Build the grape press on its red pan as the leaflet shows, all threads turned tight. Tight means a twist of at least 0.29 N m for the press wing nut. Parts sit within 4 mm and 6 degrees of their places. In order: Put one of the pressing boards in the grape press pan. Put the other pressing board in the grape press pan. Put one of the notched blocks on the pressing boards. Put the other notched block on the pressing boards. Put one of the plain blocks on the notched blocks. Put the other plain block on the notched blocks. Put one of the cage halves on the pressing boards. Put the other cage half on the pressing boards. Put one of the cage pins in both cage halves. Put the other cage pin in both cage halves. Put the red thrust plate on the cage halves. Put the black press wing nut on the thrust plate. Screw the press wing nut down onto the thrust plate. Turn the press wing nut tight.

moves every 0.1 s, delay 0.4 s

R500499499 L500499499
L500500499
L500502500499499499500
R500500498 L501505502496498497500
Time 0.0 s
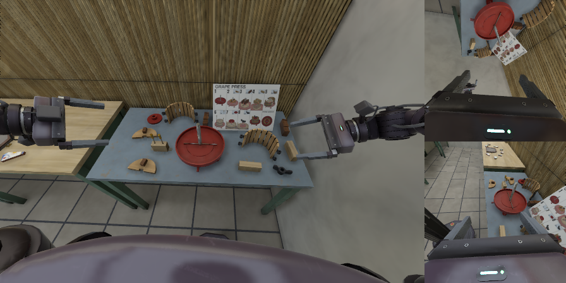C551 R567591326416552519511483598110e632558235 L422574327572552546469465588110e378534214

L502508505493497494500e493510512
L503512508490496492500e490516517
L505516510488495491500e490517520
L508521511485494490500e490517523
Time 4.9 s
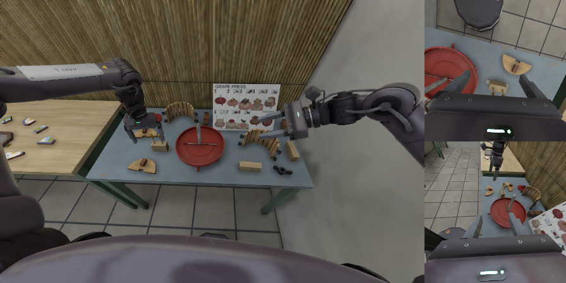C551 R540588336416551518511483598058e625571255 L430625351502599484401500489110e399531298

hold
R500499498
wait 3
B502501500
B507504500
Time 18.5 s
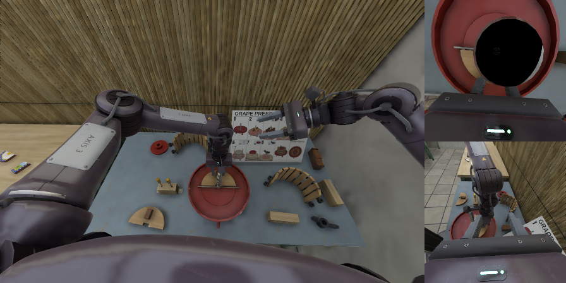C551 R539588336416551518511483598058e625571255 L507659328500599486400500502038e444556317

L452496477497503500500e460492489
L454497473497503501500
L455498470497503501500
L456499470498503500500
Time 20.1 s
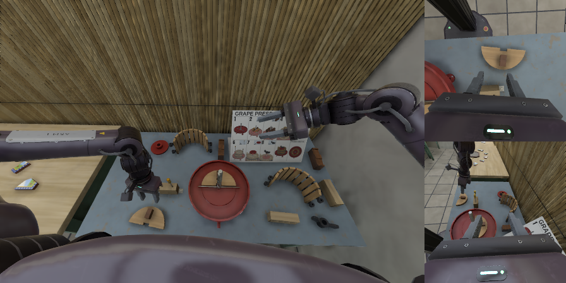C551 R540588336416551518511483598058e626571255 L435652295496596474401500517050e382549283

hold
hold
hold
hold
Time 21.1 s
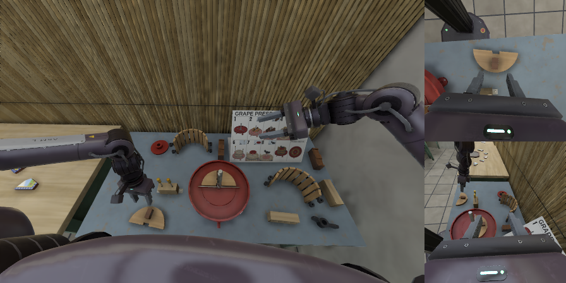C551 R540588336416551518511483598058e625571255 L430653294496596473402501518050e379550279

L499525494
Re499501501 L499530492500500501500e505515508
L499531491e504518506
L499529491e503519503
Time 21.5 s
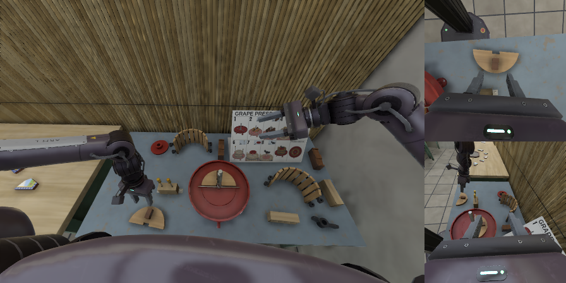C551 R540588336416551518511483598058e625571255 L430656293496596473402501518050e380551280

L499524493e502516501
L499520494e501513500
L499516495
L499512496
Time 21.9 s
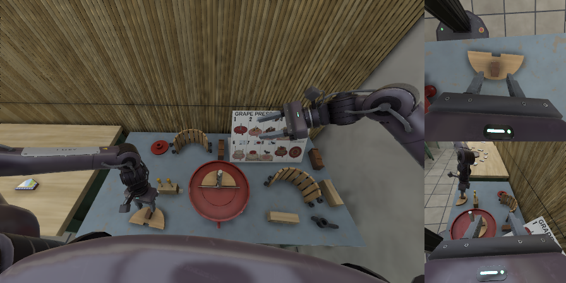C551 R540588336416551518511483598058e625571255 L430669290495596472402500518050e381556282

L499506498
hold
hold
L500499499501500500460
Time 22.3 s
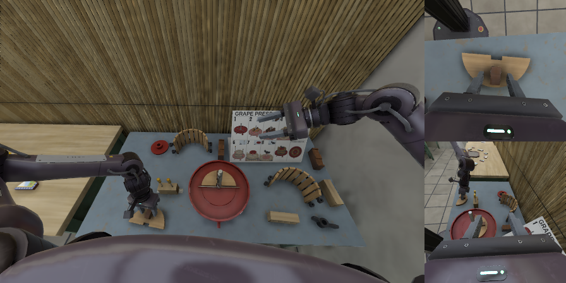C551 R540588336416551518511483598058e625571255 L429677288495596472402500518050e382563283

L500499499501500500460
L500500499500500500460
hold
L500499499500500500460
L500499499500500500472
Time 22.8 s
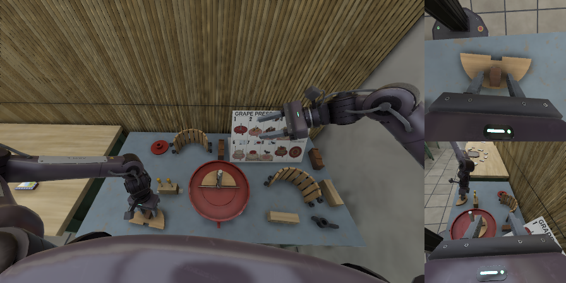C551 R540588336416551518511483598058e625571255 L429678288495596473402500518050e382563282

hold
hold
hold
hold
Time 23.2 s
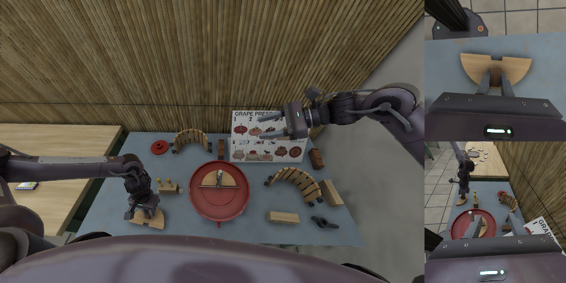C551 R540588336416551518511483598058e625571255 L429678288495596473402500518021e382563282

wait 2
L502491499500501500500
L505483499500503500500
L511479499500507500500
L517478498500512500500
L521478499500516500500
L522480498500518500500
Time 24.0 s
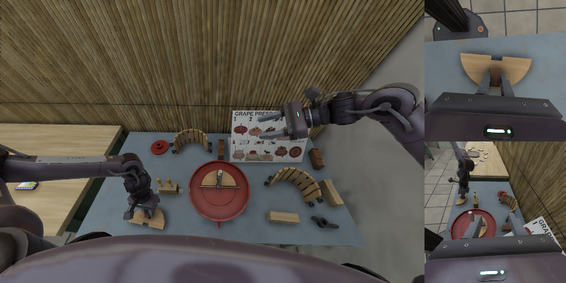C551 R540588336416551518511483598058e626571255 L430675288494596473402500520021e382562282

L521482498500519500500
L520483497499519500500
L518484497499518500500e524493525
L518486497500518500500e525487526
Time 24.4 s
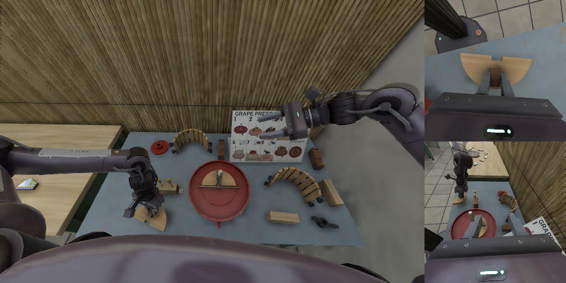C551 R540588336416551518511483598058e625571255 L437667288489596475407500538021e384561286

L517487498500518500500e528485525
L516488497500518500500e530482524
L516489497500518500500e529486521
Re499501502 L515489497500518500500e530487518
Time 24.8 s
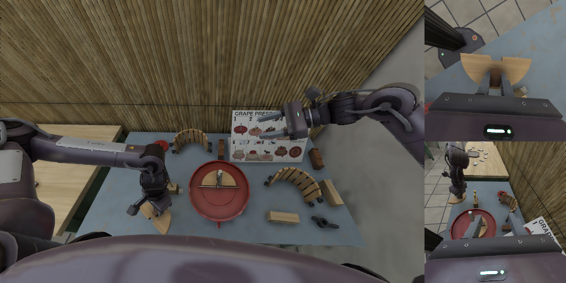C551 R540588336416551518511483598058e625571255 L447659287482596479424500565021e395557299

L514490497500518500500e530485516
L514491497500518500500e530487514
L514492497500518500500e528488512
L513493498500519500500e531485510
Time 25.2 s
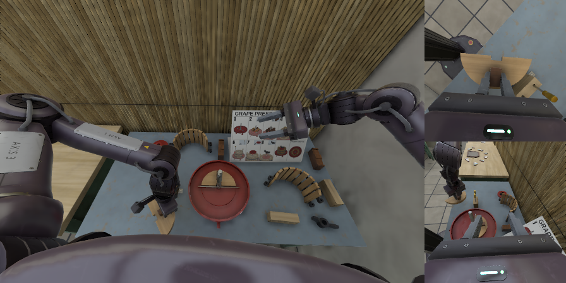C551 R540588336416551518511483598058e625571255 L453654286477596484442500582021e405552306

L512493498500519500500e529486508
L512493497500518500500e525492506
L512495497500518500500e523496505
L511496498500518500500e527490503
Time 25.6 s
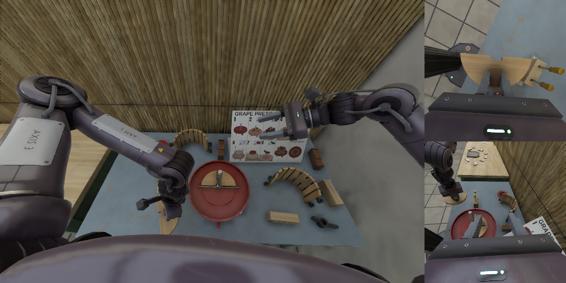C551 R540588336416551518511483598058e625571255 L459651285474596491467500595021e418547313

L511496499500518500500e530484501
L512496499500518500500e525487501
L511497498500518500500e519494501
L511498498500518500500e517497501
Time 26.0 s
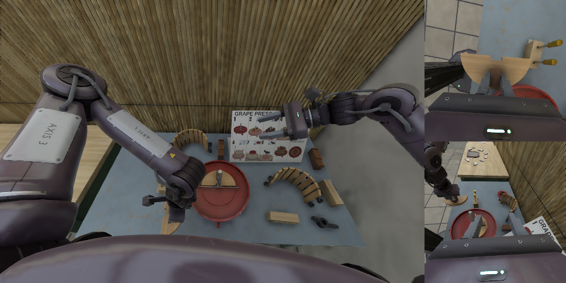C551 R540588336416551518511483598058e625571255 L465649285472596499495500600021e430543316

L511499499500518500500e518497500
L511499500500518500500
L511499500500518500500
L511500500500519500500
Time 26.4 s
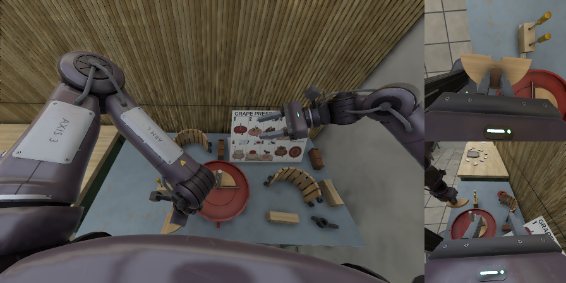C551 R539588336416551518511483598058e625571255 L470647284473596507523500597021e442538316

L511501501500519500500
L511501501500518500500
L512502502500518499500
L513502502500518499500
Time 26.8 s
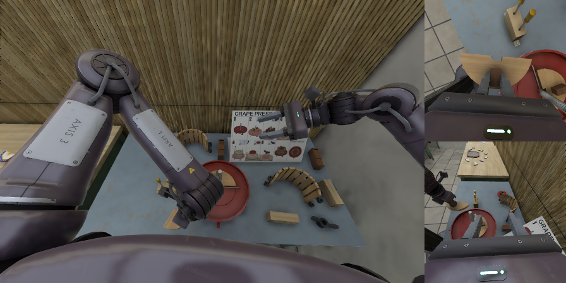C551 R539588336416551518511483598058e625571255 L475647285476596514549500587021e450537316

L513503503500518500500
L514503504500518500500
L515504505500518500500
L516504507500518500500
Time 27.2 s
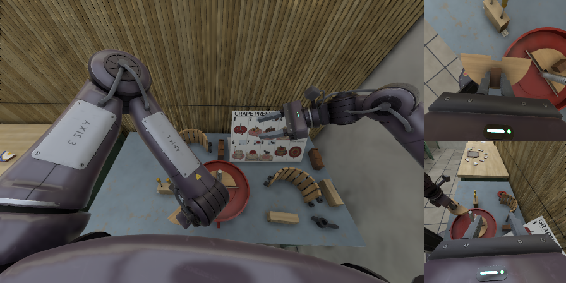C551 R539588336416551518511483598058e625571255 L481649286481596520572500569021e456537315

L518504508500518500500
L519505510501518500500e501505501
L521505511500519500500
L523505512500518500500
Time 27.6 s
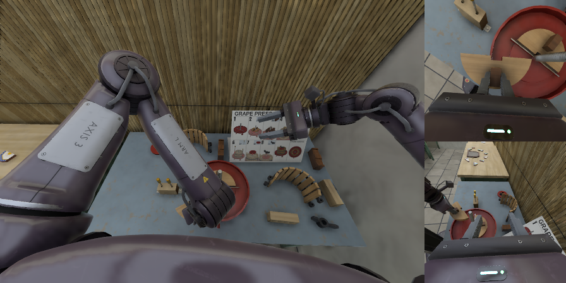C551 R539588336416551518511483598058e625571255 L488650288487596524588501547021e460537314

L524505514500516499500
L523505514500515499500
L518503511500511500500
L511501507500507500500
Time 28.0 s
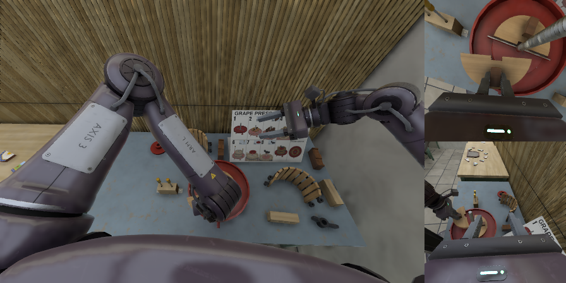C551 R539588336416551519511483598058e625571255 L497652293494596527598501520021e462538314

L505500503501504499500
L501499501
L499499499500500500500
hold
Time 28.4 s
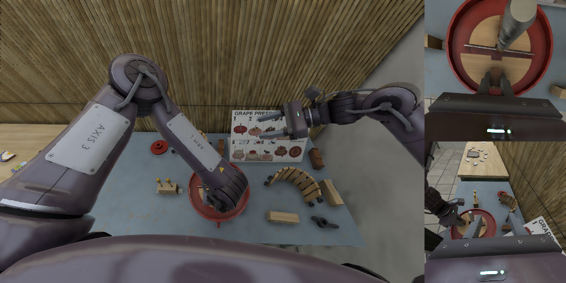C551 R539588336416551518511483598058e625571255 L506655299499596527600501501021e464538313

hold
hold
hold
L498499499
hold
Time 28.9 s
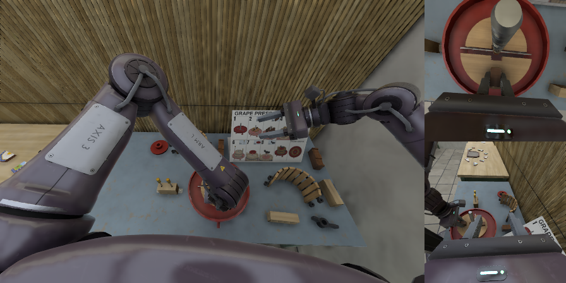C551 R539588336416551518511483598058e625571255 L507655300500596528600500498021e464538313

L498499499
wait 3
L499506500
L499512502501501500500
L499512503
L499509503501500499500
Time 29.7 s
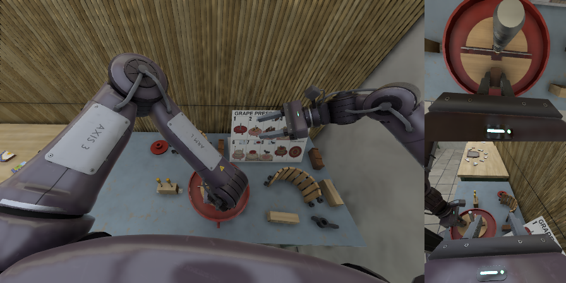C551 R539588336416551518511483598058e625571255 L507655300500596528600500499021e464538314

L499507503501500499500
L499504504
L499503502
L499504500
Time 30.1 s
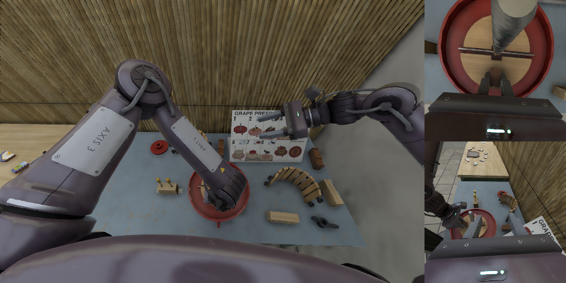C551 R539588336416551518511483598058e625571255 L507660301500596528600500498021e465541314

hold
hold
L500501499500500500517
hold
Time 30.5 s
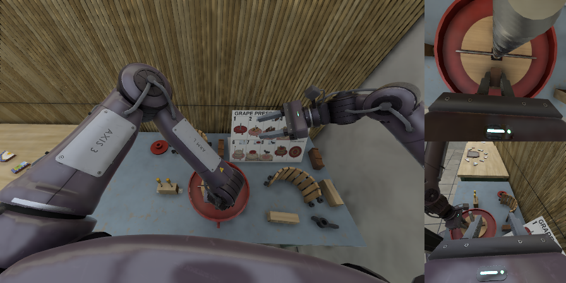C551 R539588336416551518511483598058e625571255 L507662302501596529600500498021e465542314

hold
hold
hold
hold
L498498499
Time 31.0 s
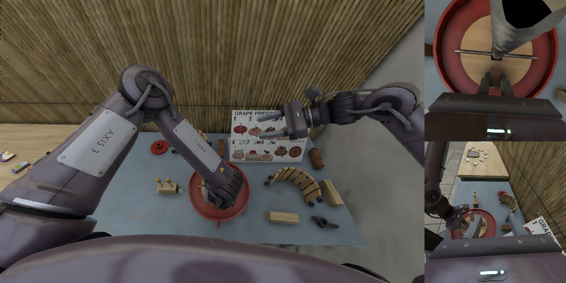C551 R539588336416551518511483598058e625571255 L507662303501596529600500498021e465543314

L498492499
L499485499
L499478499
L499476499
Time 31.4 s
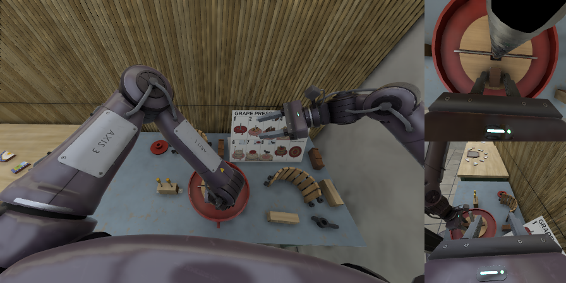C551 R539588336416551518511483598058e625571255 L507663303501596529600500498038e465543314

L499479499
L499485499
L499492499
hold
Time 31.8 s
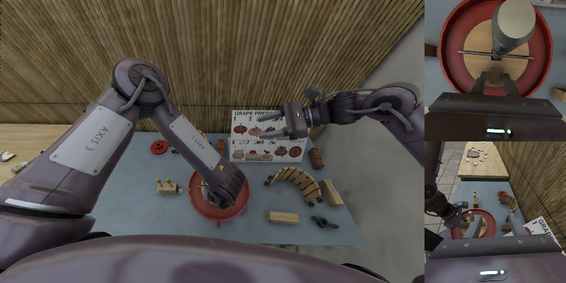C551 R539588336416551518511483598058e625571255 L507655302501596529600500498038e463537314

hold
R505502500500503499500 L490497501500497500500
R511506501499507497500 L480493504500493500500
R518510503498511496500 L470490506500489500500
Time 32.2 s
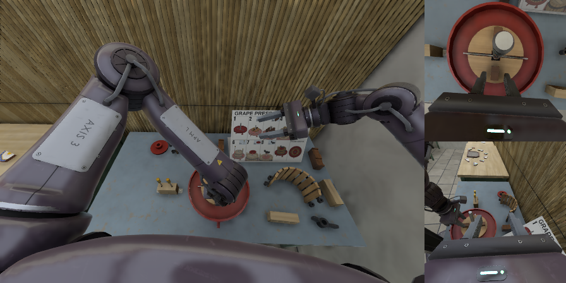C551 R539588336416551518511483598058e625571255 L507650302501596529600500498038e461534313

R524513504498514495500 L463488508500486500500
R529516505498516494500 L457487511500484500500
R532518505497517494500 L454488513501483500519
R534519505496517495500 L454490514500483500500
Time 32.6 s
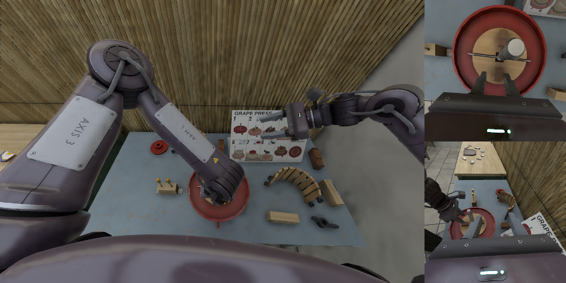C551 R542589337418553522516484597058e625570253 L503649303499596529600500503038e458532314

R535520505496518495500 L455492516500483500500
R536521505495518495500 L456495518500482500500e451504492
R536522504495517495500 L457497519500482500500e450510490
R537523504495517496500 L458500521500483500500e452516488
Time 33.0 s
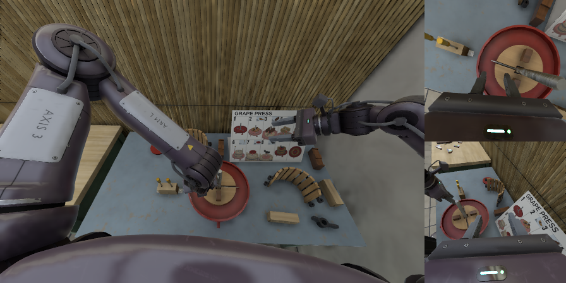C551 R557598340432561540540486591058e630565241 L483643309492596528596500529038e436526313

R538523503495518496500 L460502523500483500500e460515487
R540523502495518496500 L461504525500482501500
R541524501494517497500 L462506526501482501500e475513489
R541524501494517497500 L463508527501483500500e476517489
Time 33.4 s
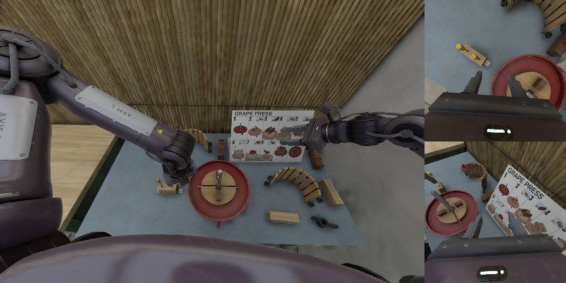C551 R571606342446568550559488580058e631561236 L466641316486596525586499551057e420528309

R541524501494518497500 L464509528500483500500e483514492
R541524501493518498500 L464510528500483500500
R541524500493517499500 L466511528501483500500e492514497
R541524499494517499500 L470510525501484500500e493517498
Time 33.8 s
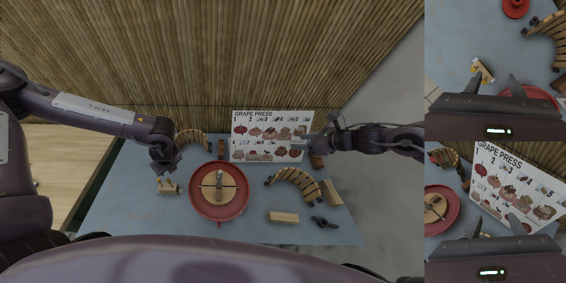C551 R589617344464575556578491562058e631558232 L449643328479596520569500572057e405534304

R542524498494518499500 L473508520500486500500
R542524497493518500500 L479506514500490500500
R542524497493517500500 L486503509501493500500
R542524497494517500500 L493501504
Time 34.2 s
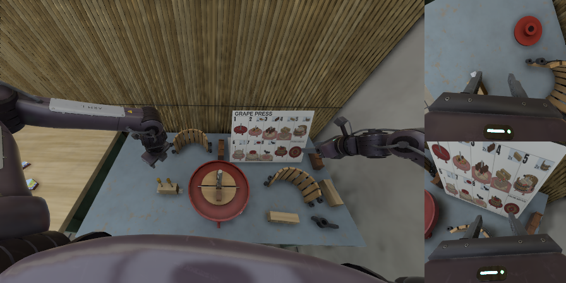C551 R608628345481582555591494540058e631560233 L434648340475596514548500588057e398540300

R541523496494517501500
R537521496494516501500 L499499499500500500500
R532518496495514501500
R524514496497511501500
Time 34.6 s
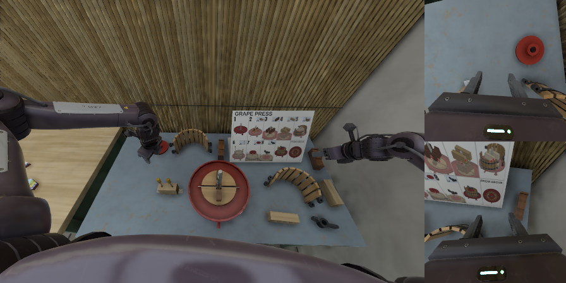C551 R627640344495587549599497515058e630565236 L425651347473596510533500594057e397544300

R515508497498508501500
R507503498
L499500499
hold
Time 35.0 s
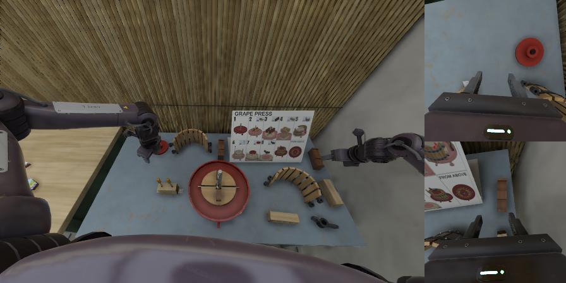C551 R644650343504591541600499491058e628571242 L424651348473596510532499595057e397544300

hold
hold
hold
hold
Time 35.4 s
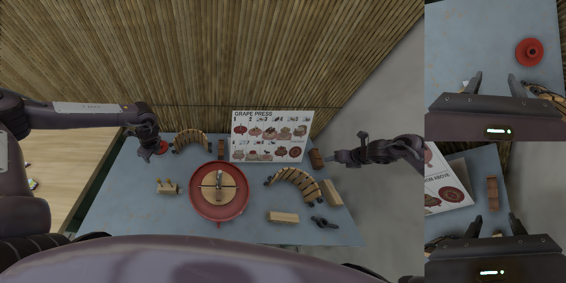C551 R648652343506592539599500484058e628573244 L424651348473596510532499595057e397544300

R498498499
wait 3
R499506502
R499514505
R499522509
R499527512
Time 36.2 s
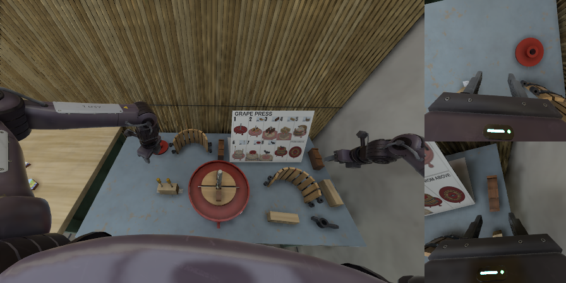C551 R648652343506592539599500484058e628573244 L424651348473596510532499595057e397544300

R499529512
R500528510
R500523508500500499500
R500519506
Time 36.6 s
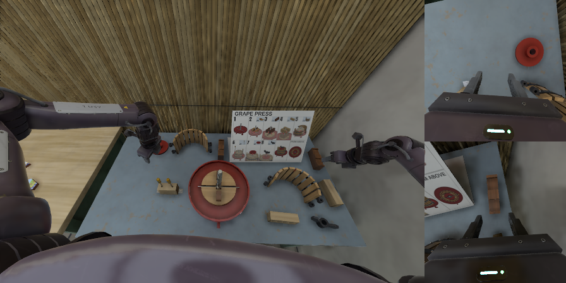C551 R648660346506592539599500484058e624578250 L424651348473596510532499595057e397544300

R500514505
R500510503
R500505501
hold
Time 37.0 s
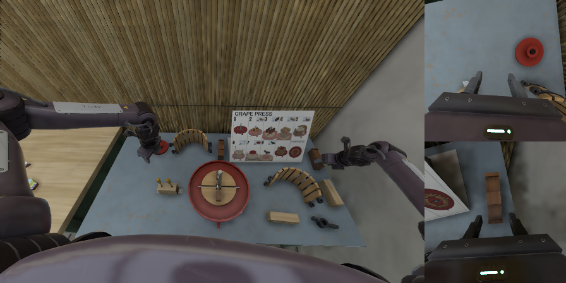C551 R648671350506592539599500485058e620583256 L424651348473596510532499595057e397544300

hold
R499498499500500500460
R499498499500500500460
R498498499500500500460
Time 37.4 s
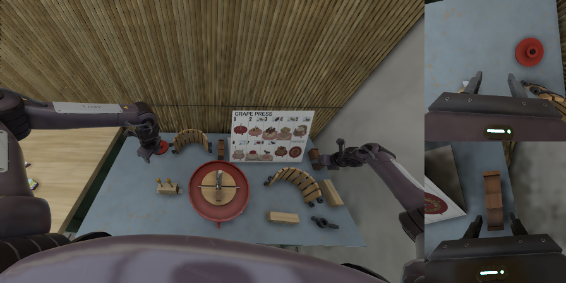C551 R649676352506592539599500485058e617585260 L424651348473596510532499595057e397544300

hold
R499499498500500500460
R499499498500500500463
hold
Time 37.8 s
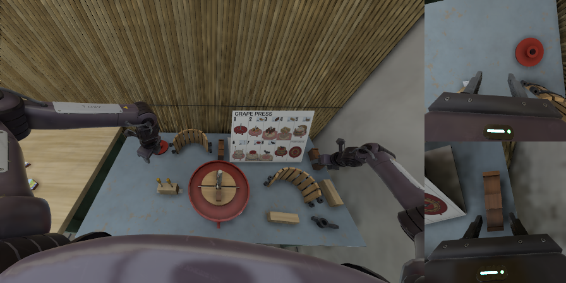C551 R649676353506592539599500485058e617585261 L424651348473596510532499595057e397544300

hold
hold
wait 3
R499491499
R498481498
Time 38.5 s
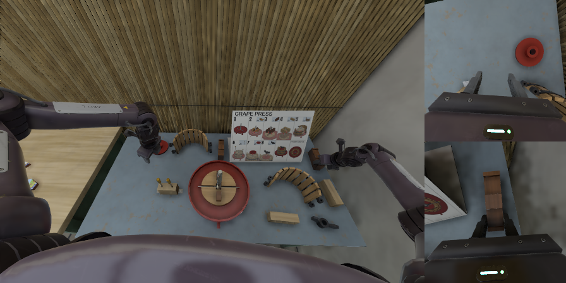C551 R649676353506592539599500485034e617585261 L424651348473596510532499595057e397544300

R495469495
R490462491501499500500
R485457487501498500500
R478457484500498500500
R472460481500498500500
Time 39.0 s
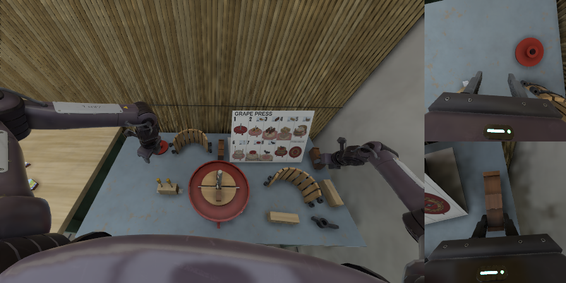C551 R648673352506592538599500485034e619583259 L424651348473596510532500595057e397544299

R467464479500497500500
R463469478
R460474478500498501500
R457479478500498501500
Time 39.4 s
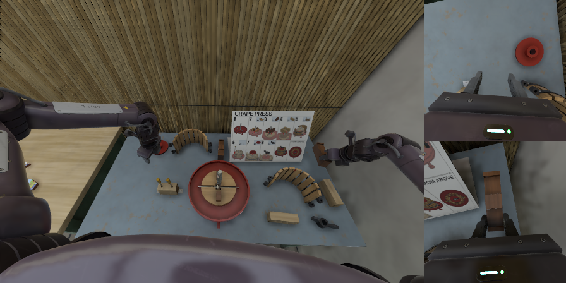C551 R642656348506592539599499487034e626576248 L424651348473596510532499595057e396544300

R455483478500498500500
R454488479500498500500
R453491480
R452494480500499501500
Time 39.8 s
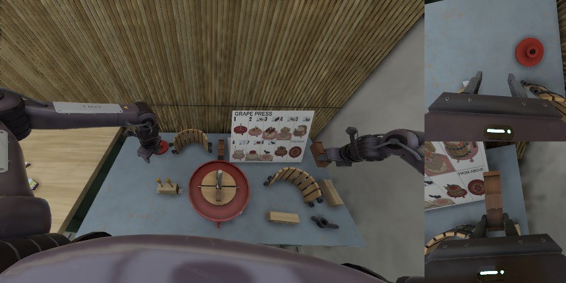C551 R627642338505592539599499490034e630566238 L424651348473596510532499595057e397544300

R451497480500498500500
R451499482
R451501483
R451503484500499501500
